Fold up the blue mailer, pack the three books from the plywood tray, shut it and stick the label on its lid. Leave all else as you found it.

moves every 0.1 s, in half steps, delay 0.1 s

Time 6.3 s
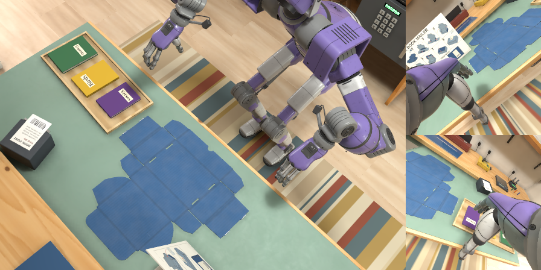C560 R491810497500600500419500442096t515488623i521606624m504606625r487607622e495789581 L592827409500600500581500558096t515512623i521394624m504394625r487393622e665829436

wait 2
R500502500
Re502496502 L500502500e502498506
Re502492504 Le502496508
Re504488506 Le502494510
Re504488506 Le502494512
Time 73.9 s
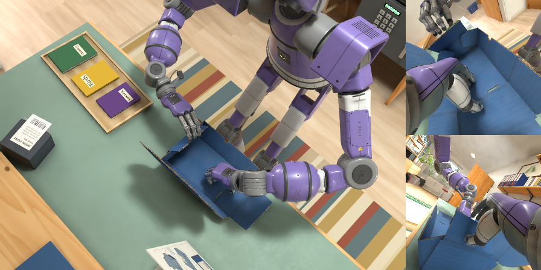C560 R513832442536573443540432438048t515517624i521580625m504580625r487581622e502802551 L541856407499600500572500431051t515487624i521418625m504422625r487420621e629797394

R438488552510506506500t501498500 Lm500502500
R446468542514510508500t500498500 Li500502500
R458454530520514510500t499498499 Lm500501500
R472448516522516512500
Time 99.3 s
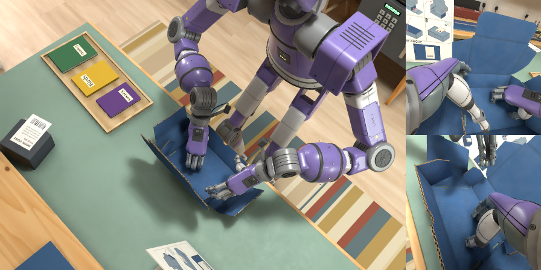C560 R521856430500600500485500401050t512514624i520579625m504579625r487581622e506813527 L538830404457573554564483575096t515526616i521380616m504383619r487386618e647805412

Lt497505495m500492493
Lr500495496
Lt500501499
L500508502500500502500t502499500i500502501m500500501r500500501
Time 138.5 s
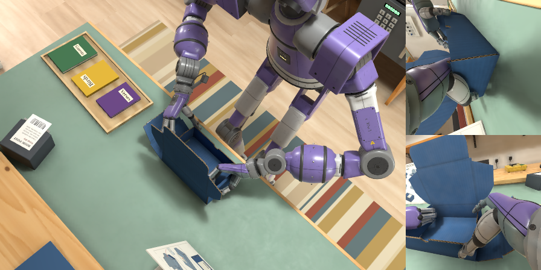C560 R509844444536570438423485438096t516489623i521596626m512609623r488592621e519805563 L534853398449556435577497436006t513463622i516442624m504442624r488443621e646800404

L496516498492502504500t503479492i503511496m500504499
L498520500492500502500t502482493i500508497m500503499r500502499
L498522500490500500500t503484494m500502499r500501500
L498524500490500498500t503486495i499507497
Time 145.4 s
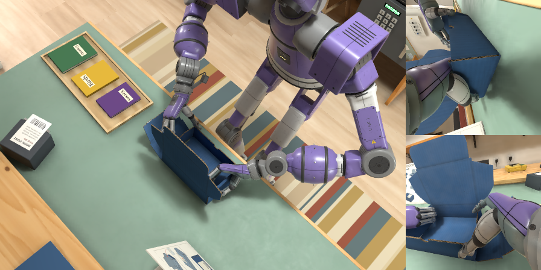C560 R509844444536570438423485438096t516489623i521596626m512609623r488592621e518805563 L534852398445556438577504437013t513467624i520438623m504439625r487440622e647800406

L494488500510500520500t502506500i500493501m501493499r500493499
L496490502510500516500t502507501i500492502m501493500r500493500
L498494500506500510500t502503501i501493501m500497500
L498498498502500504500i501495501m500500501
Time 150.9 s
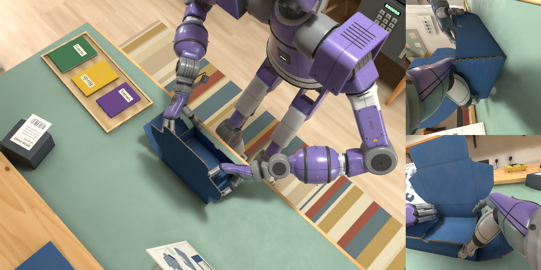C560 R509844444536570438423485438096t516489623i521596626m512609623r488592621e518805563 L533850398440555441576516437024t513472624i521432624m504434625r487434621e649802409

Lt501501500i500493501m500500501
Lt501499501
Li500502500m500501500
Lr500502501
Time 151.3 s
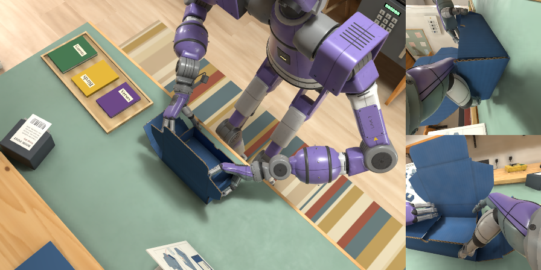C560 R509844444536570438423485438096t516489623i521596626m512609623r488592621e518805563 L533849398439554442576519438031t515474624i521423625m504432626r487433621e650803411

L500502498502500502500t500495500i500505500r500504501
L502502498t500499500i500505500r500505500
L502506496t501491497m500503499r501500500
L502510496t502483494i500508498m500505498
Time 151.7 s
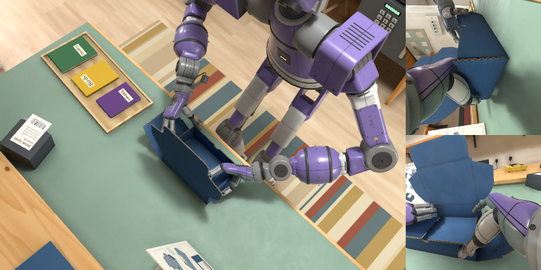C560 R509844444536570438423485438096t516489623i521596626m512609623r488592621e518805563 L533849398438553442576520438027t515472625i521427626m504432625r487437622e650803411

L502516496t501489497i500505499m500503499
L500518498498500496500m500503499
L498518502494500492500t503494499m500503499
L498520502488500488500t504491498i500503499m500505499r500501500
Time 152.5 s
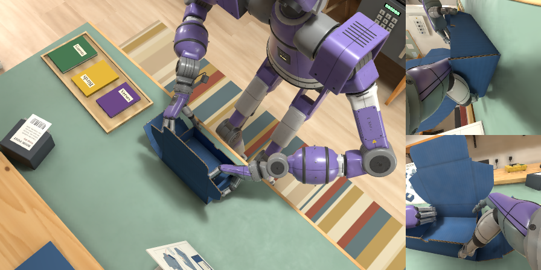C560 R509844444536570438423485438096t516489623i521596626m512610623r488592621e518805563 L534852397445556438577505436012t513464622i521436624m504438624r488436622e648801406

L496520502482500492500r499502500
L496520502484502494500t504488496i500502499m500503499
Lr500502500
L496518500
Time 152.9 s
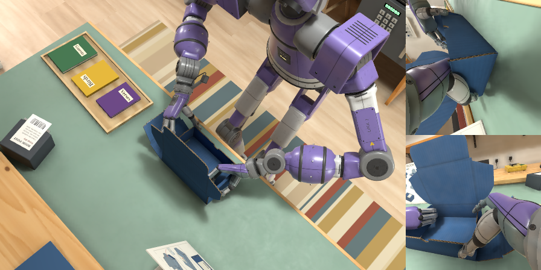C560 R509844444536570438423485438096t516489623i521596626m512610623r488592621e518805563 L534853397450556434576493436010t512463623i521437624m504439624r487438622e645799402

Li500502500
hold
Lt504489497
Lt504487495i500503499
L496516500494498508500t506475489i500510497m500507498
L496512500496498510500t508465481i499516494m501510496
L496510500498500510500t508465481
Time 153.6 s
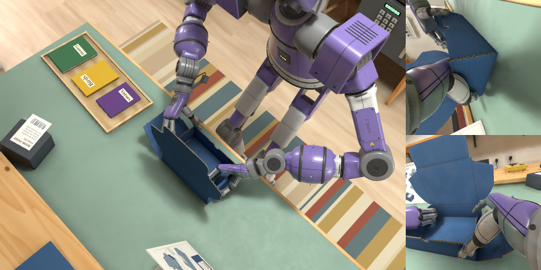C560 R509844444537570438423485438096t516489623i521596626m512610623r488592621e518805563 L534853397450556434577494436007t512462622i521439623m504440624r488439622e645799402

L496508502498502512500t508465480i499514494m501510496r500502500
Lt508465480
L496508502494502508500
hold
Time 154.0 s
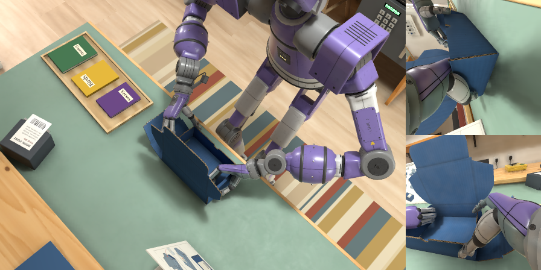C560 R509844444537570438423485438096t516489623i521596626m512610623r488592621e518805563 L534853397449556435578497437003t513461622i520443622m505442624r488440622e646799404

Lr500507497
Lm500510496
Lt507466481m500509496r500505498
L496512502494504506500t506472487i501507497m499507497r501503499
L496516502492504504500t505477491i501504499m499505498
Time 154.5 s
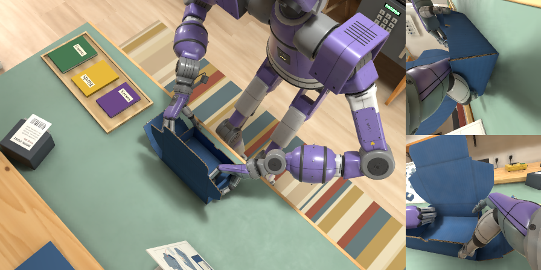C560 R509844444537570439423486438096t516489623i521596626m511608623r488592621e518805563 L534853397449556434578497437004t513461622i520443622m505442624r487441621e646800404

L496518502490502502500t505481493i500502500m500504499
L496522502488502502500t504483494i500501500m500503499
L496524502490502502500t504485495i500501500r500502499
L496526502490502502500t504486495i500500499m500502499
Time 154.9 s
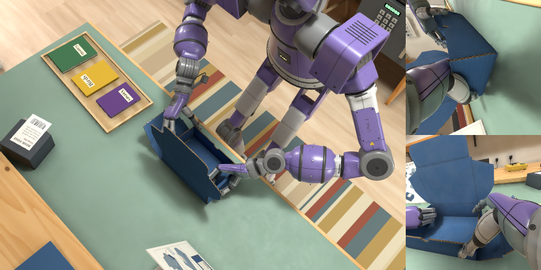C560 R509844444537570439423486438096t515489623i521596626m511608623r488592621e518805562 L534853397450555434577493436005t512462623i520442623m504442624r488442621e645799403

L494526500490500504500t504487495i500499500
Lt504487496r500501500
Lt504488496
hold
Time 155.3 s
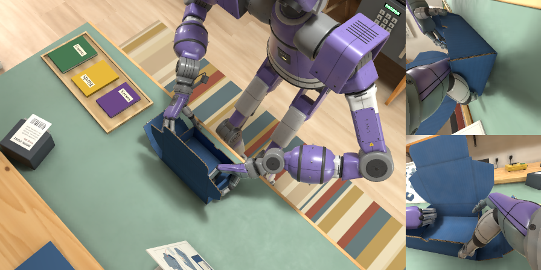C560 R509844444537570439423486437096t515489623i521596626m511608623r488592621e518805562 L534854397451557434576491436006t512462623i521441623m504442624r488442621e644798401

Lt505486495i500501500
L494522500t506474488i500508497m500506497r500502499
Lt508464480i500515494m501509496r500503499
Lt508464480r500504499
Li499513494m501509496
Lr501503499
Lt508464480r501501499
hold
Lr500503499
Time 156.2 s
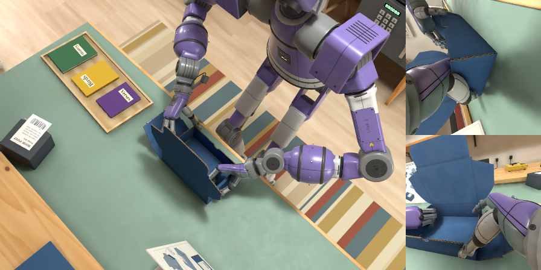C560 R509844444537570439423486437096t515489623i521596626m511608623r488592621e518805562 L534854397451557434577491436003t512461623i520442623m505442624r488442621e644798401

Lr500504498
L494524502488500508500
L494526502
L494528502488500508500
L494530502
Rt500501500 L494530502488500508500
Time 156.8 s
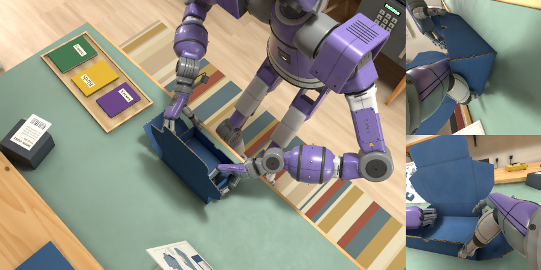C560 R509844444537570439423486437096t515489623i521596626m511608623r488592621e518805562 L534854397452557433576490436003t512461623i520442623m505442624r488442620e644798401

hold
hold
hold
R500514502m496490502 L492520502496498514500t508467482i500512495m500508496r500503499
R500510504t500497500i500506499m496494502r499507500 L492508500502498520500t507472486i500509497m500507497r500502500
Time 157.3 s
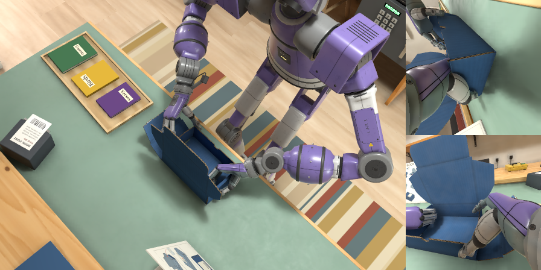C560 R509844444537570439423486437096t515490623i521596626m511608623r488592621e518805562 L534854397452556433576488436003t512461623i520442623m505442624r488443620e643798400

R502508504t500494498i500512496m496500500r500514499 L492500500504500524500t506475489i500507498m500505498
R502504504t500494497i500514495m496504499r500516498 L494492500502500524500t506478490i500505498
Ri500511496m495503499r500513497 L494490500506500524500t505479491i500503498m500504498
Rm494502500 L496490500508502524500t503480492i500502499
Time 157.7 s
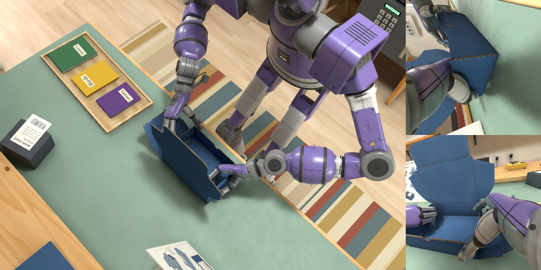C560 R510844445538570440423488437096t515485622i522604624m511610622r488605621e518805563 L534853397448557436577499437004t514462623i521443623m504442624r487441622e646799403

R498506502 L498496500508502520500t502481492i500501500
Rm493501501r500501500 L500500500506502516500t501481492i500500501m500504498
Rm493501501 L500506500500504510500i500499500
Rm492501501 L498510500496504504500t500481493m500503499
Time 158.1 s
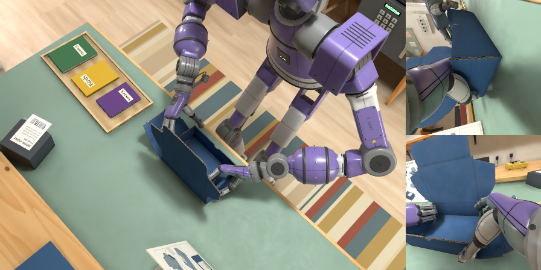C560 R510844445538570440423488437096t515483620i522610622m510611622r488612619e518804563 L533852397443556439578511438006t515463624i521443623m504441624r487439622e648801408

Rm491501500 L498514502490504500500t500481493i500501500
Rm490501500 L498518502486504496500t500482493i500501500
Rm489500500 L498520502484504492500
Rm489500500 L496522502482504492500t504483493r501504499
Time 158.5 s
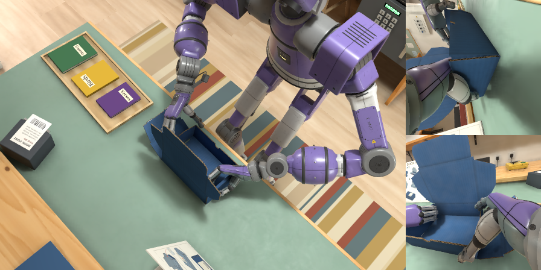C560 R510844445538570440423488437096t515483620i521610621m508612623r488612619e518804563 L533853397445556438578506437005t513463624i521443623m504441624r487440622e647801406

Rm488499500 L498524502482502494500
L498524500484502496500
Rm488499499 Lr500502499
Rm488499499 L498522500490500504500
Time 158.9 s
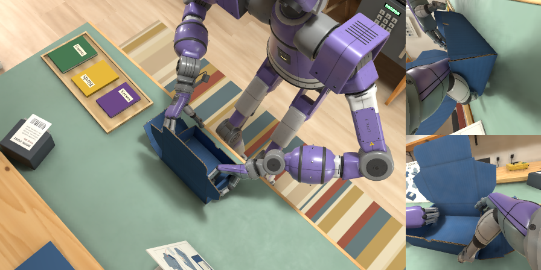C560 R510843444538570440424487436096t515483620i521610621m506612623r488612619e517804563 L534853397449556435576494436005t512462623i521442623m504441624r488441622e644799402

Rm487498499
Rm487498500
Lr500503499
R492510506t500501501i500499501m493498501r500497502 Lt505482493i499503499m500504498
R494496506t500507503i500494503m498492503r500492503 L494518500494500510500t505480492i499504499m500505498
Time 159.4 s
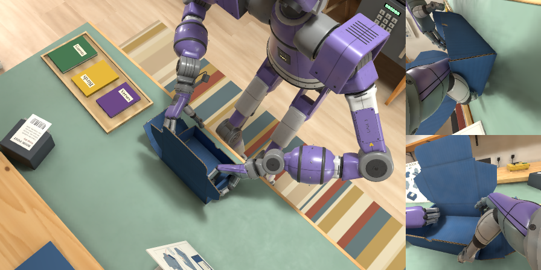C560 R511843444538570440424487436096t515483620i521610621m505612622r488612619e517804563 L534854397450556434576493436005t512462623i521441623m504441624r487441622e644799402

R494478508t500510504i500489504m499488503r500488502 L492514500496502512500t506479491i500505498
R490462508506504502500t500510503i500489503m500488502r500488501
R484454504506502508500i500492502m501490501r500488500 L494514498
R472450506508500518500t500504501i500491500m500489500r500488500
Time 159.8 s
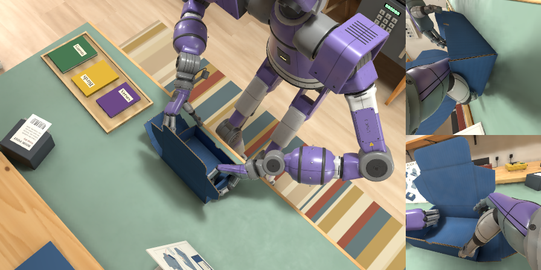C560 R509839446537572441423488437094t515492624i521601625m504601625r488600621e516803564 L533854398448556436576496435005t512462623i521442623m504441624r487441622e644799402

R460448508510498526500i500488500m500488500r500488500 L494514498
R454448510510496530500t500502500i500489500m500489500r500495500
R454452510510496528500t500507500i500495500m500495500r500496500
R472472506506498518500t500512500i500496500m500497500
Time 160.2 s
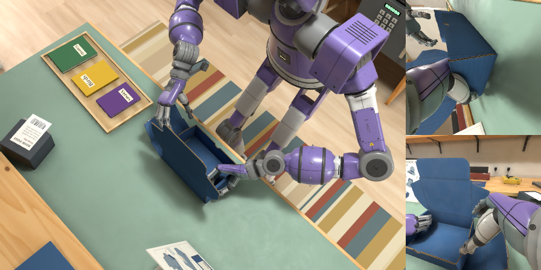C560 R502828448525581447427479435077t515496625i521588625m504588625r488586621e509798565 L533853398448556436576496435005t512461623i521442623m504441624r487441622e644799402

R488490502t500512500i500498500
R498500500t500504501i500496500m500497500 L496514498494500508500
Rt499500500i500499500m500499500
Rt500502500i500499500
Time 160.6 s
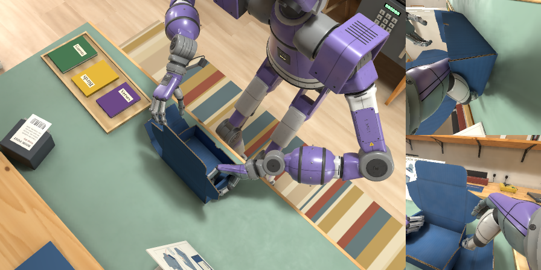C560 R498824449519584449429475434062t515508625i521584625m504585625r488585621e506795566 L533853398448556436576496435005t512461623i521442623m504441624r487441622e645799402

R496502502502498502500t500511499i500495500m500498500r500496500
R476504520506496514500t500501500i500497500m500496500e482466516
R454508540510492526500t500503500
R444512552512492532500t500506500i500496500m500497500
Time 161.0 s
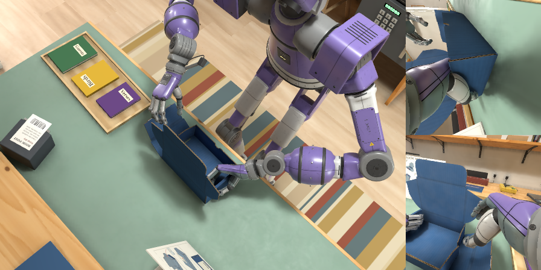C560 R496825451516586451431474432053t515513625i521580625m504582625r488582621e505792567 L533853398448556436576496435005t512461623i521442623m504441624r487441622e645799402

R446514550510492530500t500501500i500501500m500499500
R456518538500496512500t500504500i500498500m500499500
R470524524488502490500t500498500i500502500m500501500
R478530518480506478500
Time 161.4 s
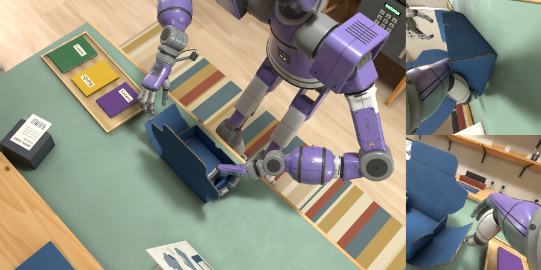C560 R485827462503590456440466427050t515515625i521579625m504580625r488581621e502780575 L533853398448556436576496435005t512461623i521442623m504441624r487440622e645799402

R480534514476506474500
R484536512474508474500
R490536508474512476500
R496540506474516478500
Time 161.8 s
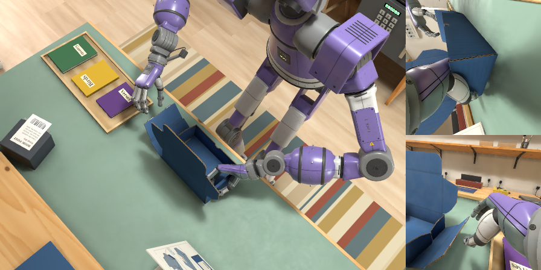C560 R481834464515579441432465436052t515514625i521580625m504581625r488581621e508782577 L533853398448556436576496435005t512461623i521442623m504441624r487440622e645799402

R500546502476516480500
R508560492482514484500
R518568480488510492500
R530552466494504498500
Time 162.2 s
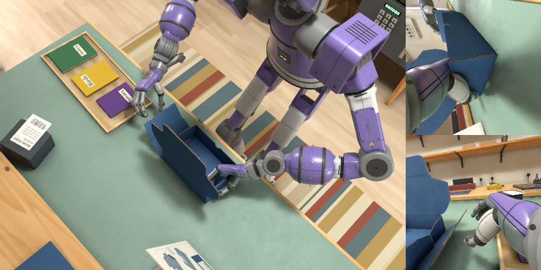C560 R482843464518565427420466450052t515514625i521580625m504581625r488581621e519793575 L533853398448556436576496435005t512461623i521442623m504441624r487440622e645799402

R538526456
R536508458502500502500
R530498466504498506500
R524486472510494514500
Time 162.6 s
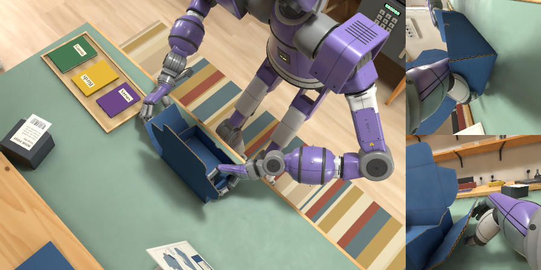C560 R489850456517563425419465452052t515514625i521580625m504581625r488581621e527803568 L533853398448556436576496435005t512461623i521442623m504441624r487440622e645799402

R520476478514488524500
R520476480512486532500
R522482480506484534500
R524486480502484534500
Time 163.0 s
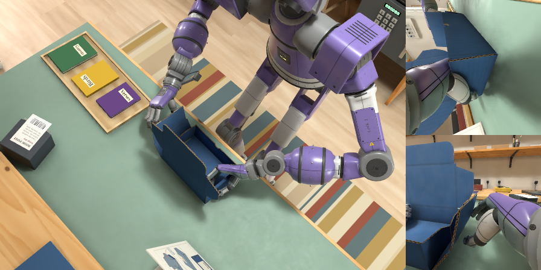C560 R493846452511571431429457444052t515514625i521580626m504581625r488581621e527805567 L533853398448556436576496435005t512461623i521442623m504441624r487440622e645799402

R520488480500482532500
R518490478500478530500
R516492480502474528500
R514492482502474526500
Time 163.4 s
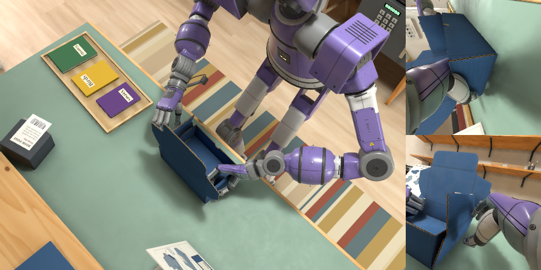C560 R498843447503574433450443435052t515514625i521580625m504581625r488581621e526805565 L533853398448556436576496435005t512461623i521442623m504441624r487440622e645799402

R512494482500474526500
R512496484500470524500
R512498486500468520500i501501500
R512498488502466518500
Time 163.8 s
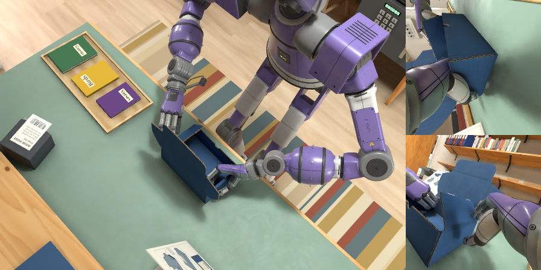C560 R501842444502575434475436427052t515514625i520580625m504581625r488581621e515802564 L533853398448556436576496435005t512461623i521442623m504441624r487440622e645799402

R512498486502466518500
R510500488502468520500i501499500
R510500490502470522500
R510500490502474526500
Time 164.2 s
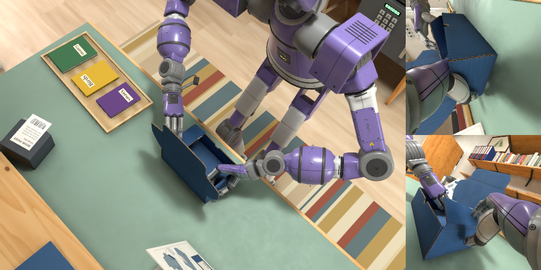C560 R503841442506576435503435424053t515514625i521582625m504581625r488581621e501795560 L533853398448556436576496435005t512461623i521442623m504441624r487440622e645799402

R508500492500476528500
R508502492500478530500i501498500
R506502492500480530500
R504500494500488518500
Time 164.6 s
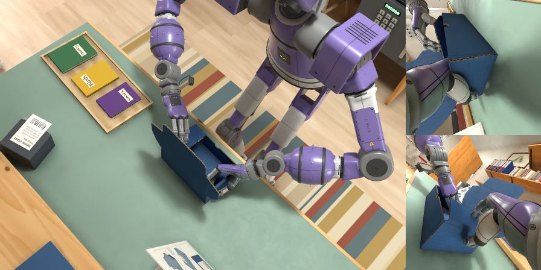C560 R505841440502577436529438427052t515514625i521581625m504581625r488581621e493791556 L533853398448556436576496435005t512461623i521442623m504441624r487440622e645799402

R502500498500496506500
hold
hold
R496506496504502510500t500503500i500496500m500497500r500497500
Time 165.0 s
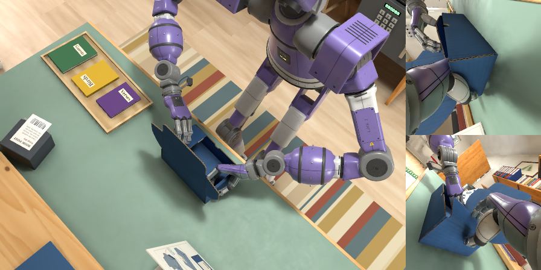C560 R506841440499577436538441429052t515514625i522580625m504581625r488581621e491789555 L533853398448556436576496435005t512461623i521442623m504441624r487440622e645799402

R494512494506506520500t500508500i499491500m500492500r500492500
R492514492506508526500t500504500i499494500m500494500r500494500
R492514494506508526500t501511498i499493499m500497499r500495500
R492514494506508528500t500505499i500497500m500501500
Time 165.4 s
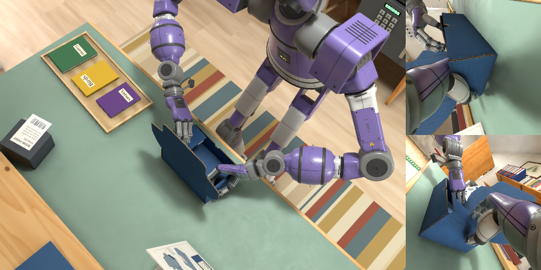C560 R505842439488578438542448426042t515519625i521577626m504574625r488575622e491789554 L533853398448556436576496435005t512461623i521442623m504441624r487440622e645799402

R492514494506506528500t500504499i500498500m500502500
R492514494504506528500t500503500i500495500m500498500r500496500
R492514494504506528500t500504500e496506488
R492514492504504528500r500496500
